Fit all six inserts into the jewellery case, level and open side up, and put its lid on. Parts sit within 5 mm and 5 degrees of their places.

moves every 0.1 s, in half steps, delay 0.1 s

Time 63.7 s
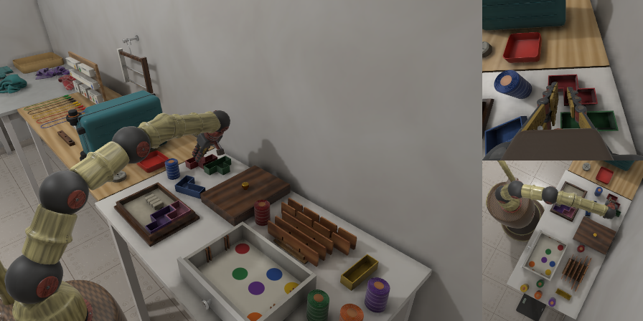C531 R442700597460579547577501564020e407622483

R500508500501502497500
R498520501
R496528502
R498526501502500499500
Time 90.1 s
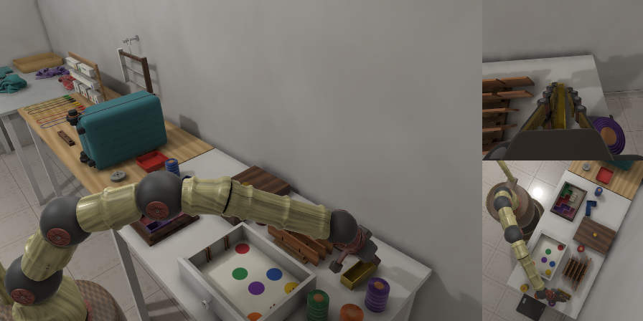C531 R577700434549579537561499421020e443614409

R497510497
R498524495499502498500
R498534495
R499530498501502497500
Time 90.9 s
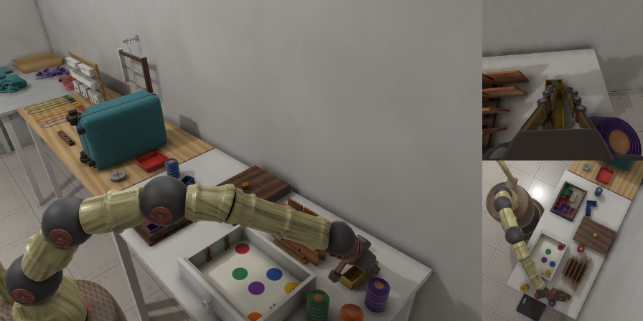C531 R578709433550578537560499420020e444618409

hold
R496496502500500500480
hold
hold
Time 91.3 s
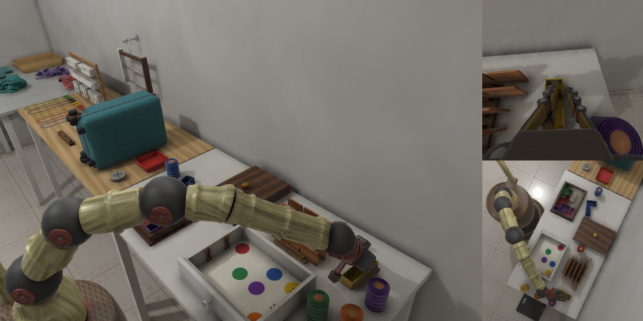C531 R578709433550578537560499420020e444618409

R497494499
hold
hold
hold
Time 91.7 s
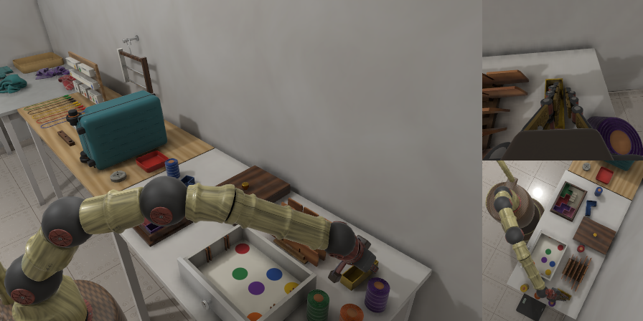C531 R578709433550578537560499420006e444618409

hold
hold
hold
hold
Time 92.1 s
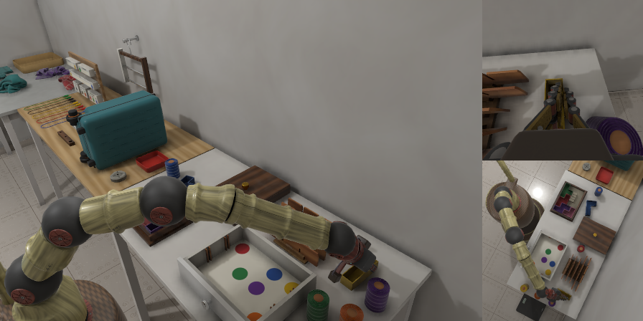C531 R578709433550578537560499420002e444618409

hold
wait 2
R497472499
R497446499
R497410499
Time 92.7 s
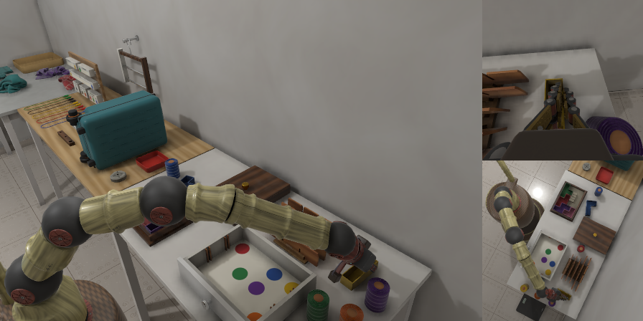C531 R578708433550578537560499420002e444618409

R494394501
R489384505
R477390512499500503500
R450422531497500503500
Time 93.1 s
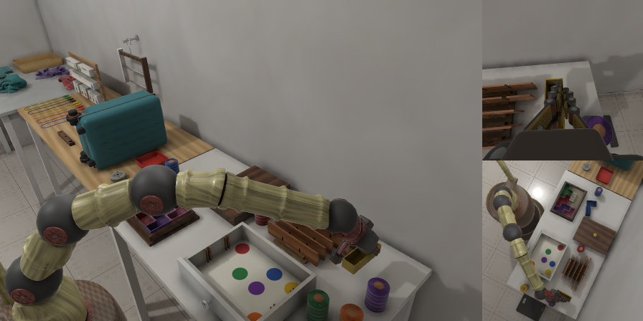C531 R577689433551578537560499420002e440609409

R421454548496498506500
R400484561494498507500
R398490560494498507500
R396496561495500509500
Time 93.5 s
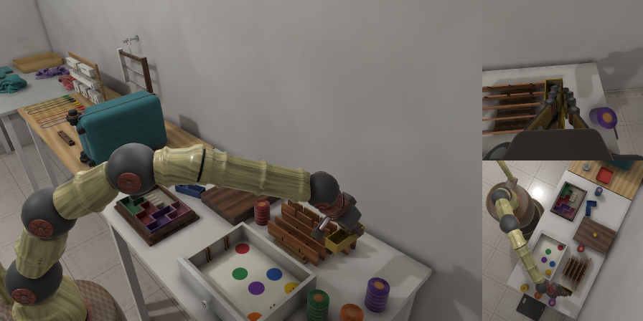C531 R564678442548580535560498420002e429597413

R398498560497498508500
R398498560496498506500
R398498560496498506500
R398496560496500506500
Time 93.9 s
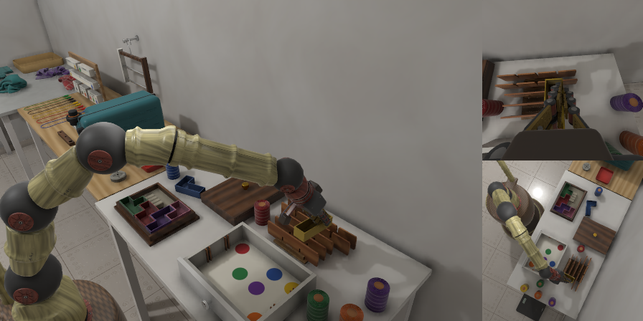C531 R544678454545583533561498421002e414587418

R398496560498498505500
R398496560498498505500
R398496560
R399496559
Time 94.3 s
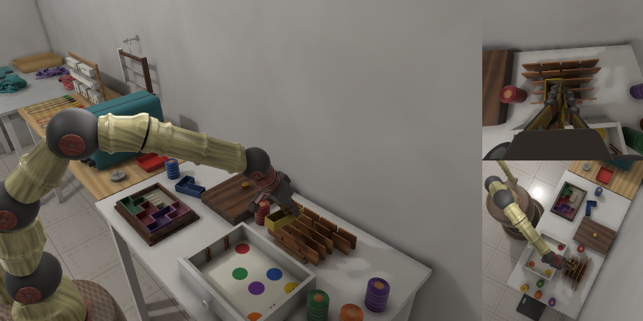C531 R521679468542585531561498421002e397578422

R399496559
R398498560
R398496562
R400496561501498502500
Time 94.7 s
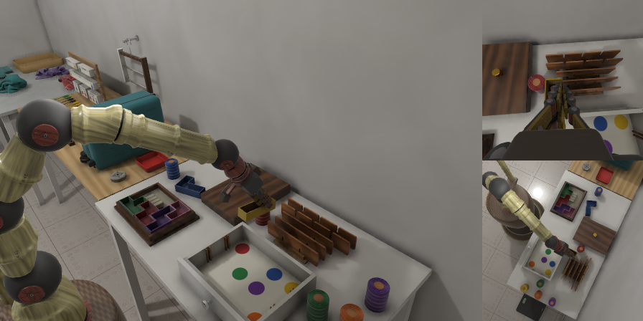C531 R504678479542585531561498421002e386575423

R399496559
R399496559
R399496559
R399496559499498503500
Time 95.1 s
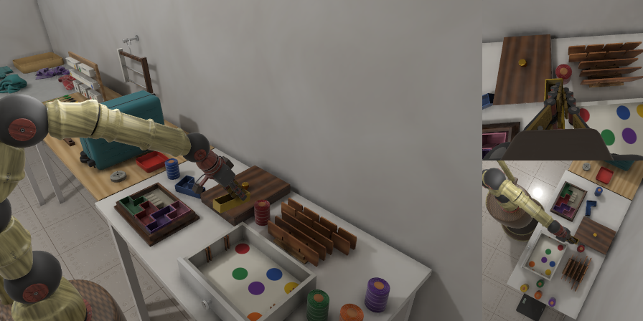C531 R481678493542585531562499421002e372571422

R399498559
R401496559501498502500
R401496559502498499500
R399496559
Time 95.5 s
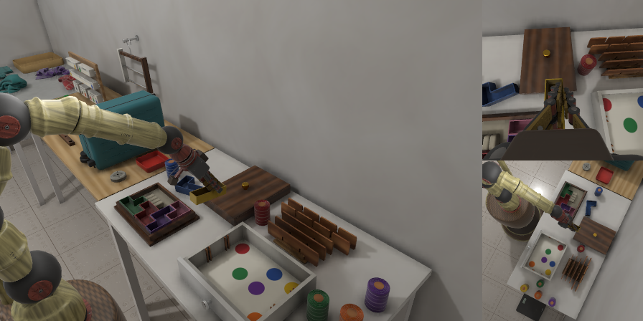C531 R464678504541586531562498422002e366570421

R400498561502498499500
R401498559504498500500
R401498559504498498500
R401498559504498498500
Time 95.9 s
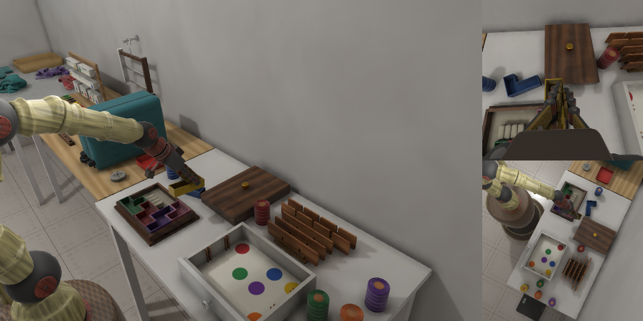C531 R444678516543585532563498422002e360570419

R402498560505498498500
R401498559505498498500
R401496559505498496500
R401496559505498496500
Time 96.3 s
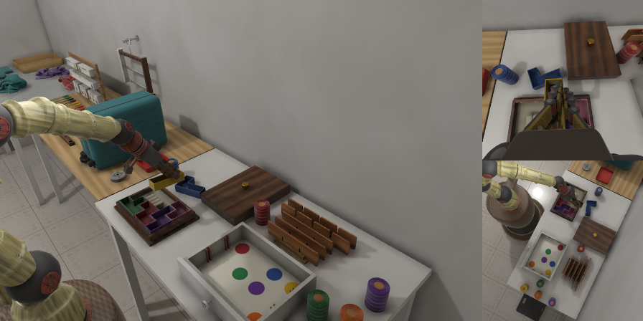C531 R424679529545583534563498422002e357572419

R403504558507498495500
R412524554507498497500
R423546544505498498500
R447562530504500498500
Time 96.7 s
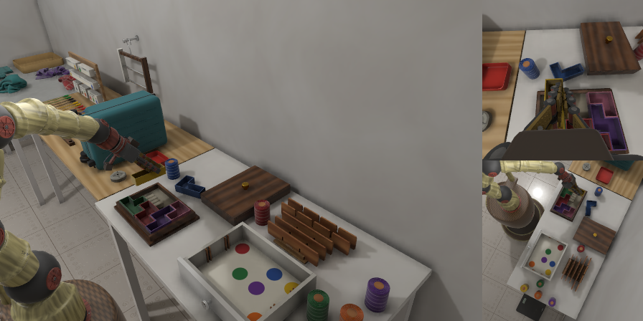C531 R404680541548579537563498423002e355575424

R471564515
R490554502
R498538496
R500518496
